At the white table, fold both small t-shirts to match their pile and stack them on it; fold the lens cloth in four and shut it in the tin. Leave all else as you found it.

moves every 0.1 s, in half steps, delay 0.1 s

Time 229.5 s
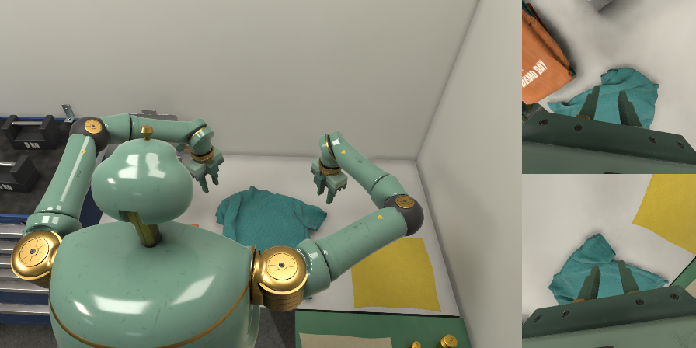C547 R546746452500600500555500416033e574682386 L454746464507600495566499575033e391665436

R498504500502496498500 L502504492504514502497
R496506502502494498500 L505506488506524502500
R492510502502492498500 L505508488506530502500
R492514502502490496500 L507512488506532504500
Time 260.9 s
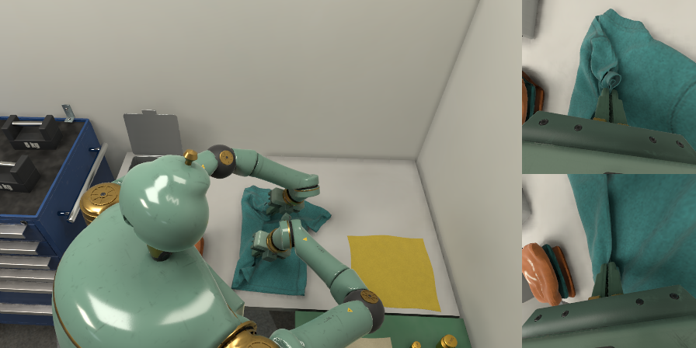C547 R491776420453585525587549496002e551713345 L503775461450585518586549510003e468694441

hold
R498504500 L496502498
R494508500500500500514 L496506498500500500515
R492508500500500500509 L496506500500500500508
R494506500500500500506 L496504500500500500510
hold
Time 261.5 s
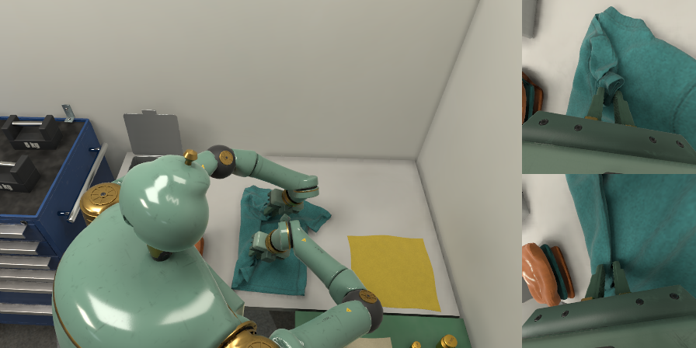C547 R490778420453585525587549496011e550714345 L502776461450585518586549510011e467695441

hold
hold
hold
hold
hold
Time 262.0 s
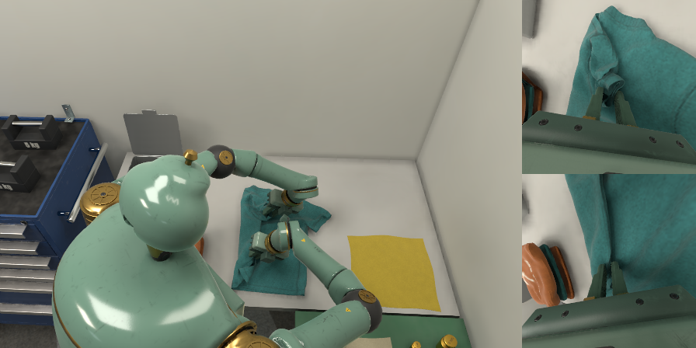C547 R490778420453585525587549496021e550714345 L502777461450585518586549510022e467695441

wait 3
L500500500
R504500500498502496500 L504500500500502496500
R510498501494504494500 L508498498500506492500e487496513
R514496499490506491500 L514494499501510486500
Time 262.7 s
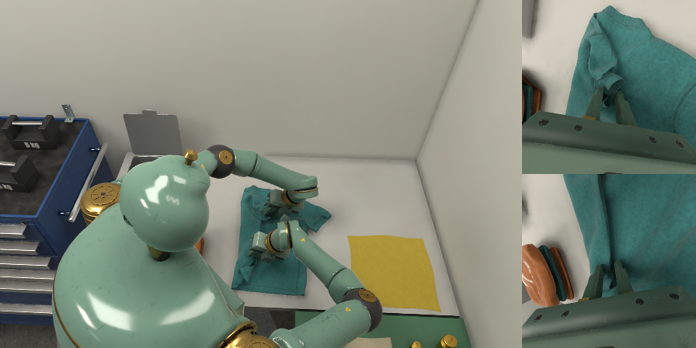C547 R491778420456586524588547494021e550713346 L503777461453586519588547508022e466694443

R518494497489508487500 L518492499503512482500
R522488497489508483500 L524486499505516480500
R524482495487508481500 L528482498505520478500
R522476493487508481500 L528474498505524476500
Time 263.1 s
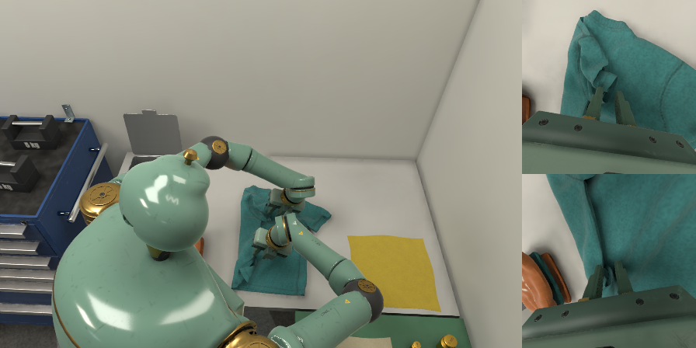C547 R495776420467593518592536485021e550707350 L508774461468591527594534499022e462689448

R521470491487508481503 L524468499505526476503
R521468491487508481500 L524466499505526478500
R521468489489506481500e499464516 L526466498505526478500
R525470485489506483500 L532472496505524478500
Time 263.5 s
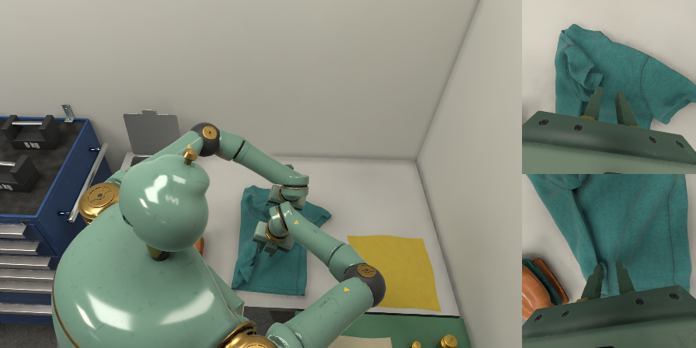C547 R500769418481597512595521477024e550698353 L513767461489593535596518481025e457682453

R531476482489504485500 L538480496505524480500
R539480476491504485500 L546486497503526478500
R546484469491504485504 L550492497503526478504
R548486461491502487500 L554496499503522480500
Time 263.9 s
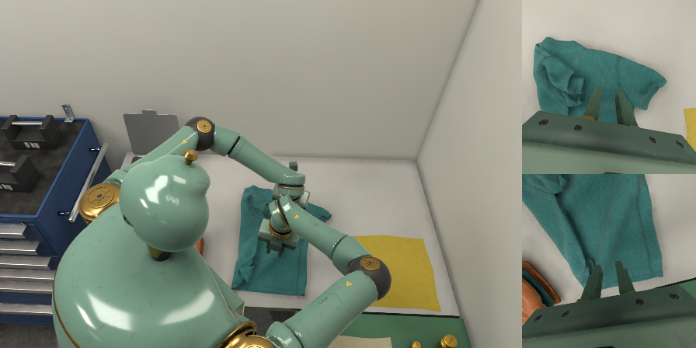C547 R508765413492600505596509472028e553691352 L523764460511592538593504463029e455681455

R551486455493500488500 L558496499503520482500
R551490453495502490500 L556496499503518484500
R547494457494502494504 L552496499501514488504
R540496460 L546498501501510490500
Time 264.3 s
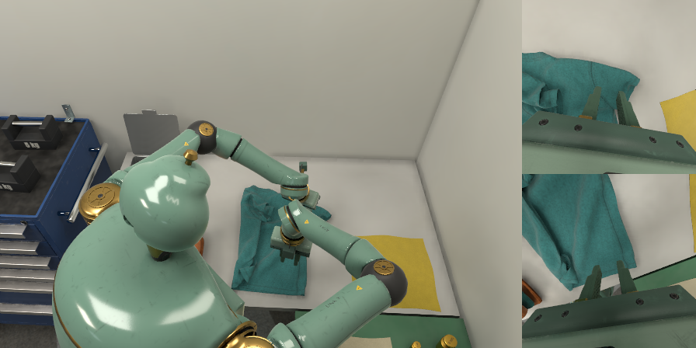C547 R519763403499600501596501471032e558686345 L535764460525589537587495452033e457684453

R534496466498500498500 L538498500500506492500
R526498473 L528500500500506494500
R517498483 L518500501
R508500492 L510498501
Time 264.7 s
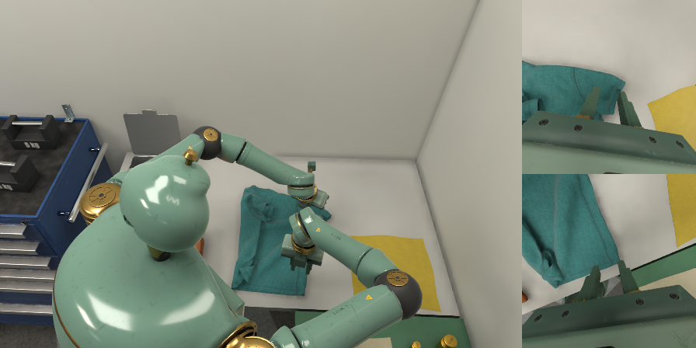C547 R525762398500600500596500471032e562684339 L542764460531588536585492448033e459686451

hold
hold
R498498498
hold
R500500500500500500496 L498500496500500500497
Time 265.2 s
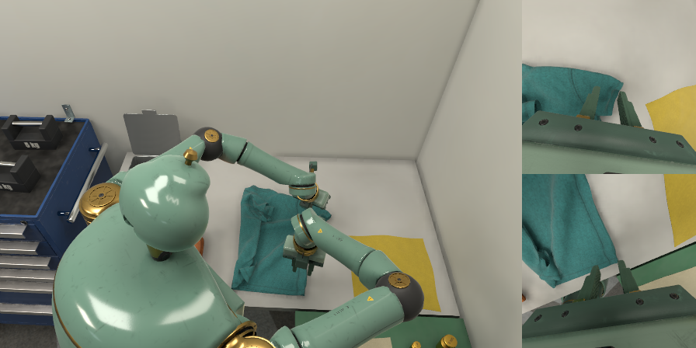C547 R525762397500600500596500471032e562684339 L542763460531588536585491448033e460686450

R502506506502496498500 L495506480502502502500
R501514512504494498496 L494512464504506506500
R503524514506492498500 L494520460504506508500
R503532512506492498500 L494528462503506510497
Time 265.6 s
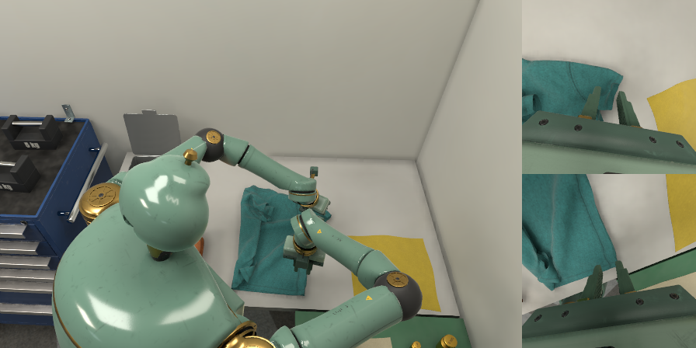C547 R526765399501600502597500475024e561686340 L541766454529589537584496445030e462687448

R503538510504494500500 L498534472504504508500
R502542508502496500500e494534504 L501538486502502504500
R500544506 L504542502
R500542502 L507538512
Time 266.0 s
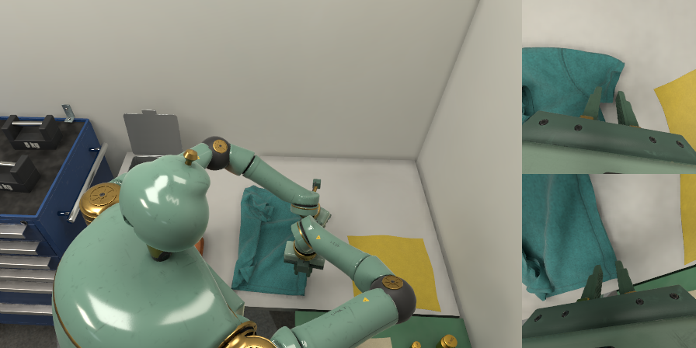C547 R527775401501600504598500478024e560692341 L542775451526589537583500444027e465692444

R500526500 L505522510
hold
hold
hold
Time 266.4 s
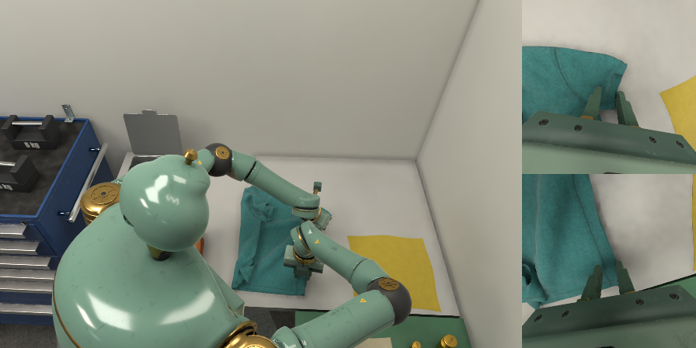C547 R527778401501600504598500478024e559694341 L542778452526589537582500443027e466695443

L500500500
R500502500 L500502500
R500504500 L502504500
R502504498 L502504500
R502504498 L502504500
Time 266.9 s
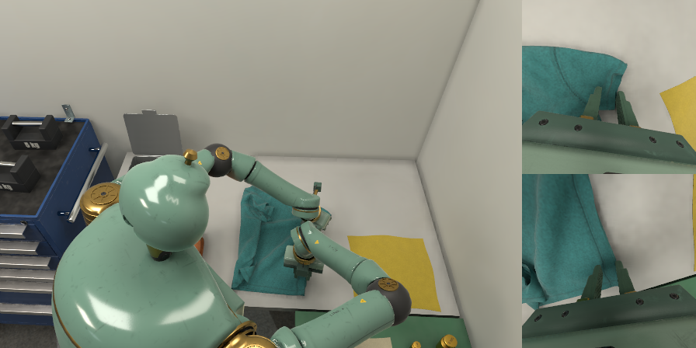C547 R527779401501600504598500478024e559695341 L543778453526589537582500443027e466695443

R502506500 L502502500
R500506500 L502502500
R498504500 L500502502
R498504500 L500504502
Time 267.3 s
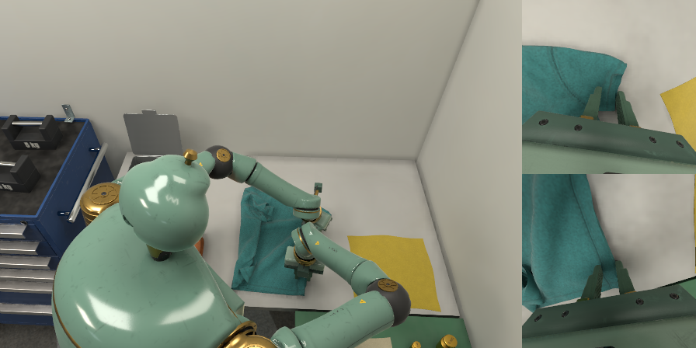C547 R527780401501600504598500478024e559696341 L543779453526589537582500443027e466696442

R500504500 L500504502
R500504498 L502504500
R498504498 L502504500
R498506500 L500504502
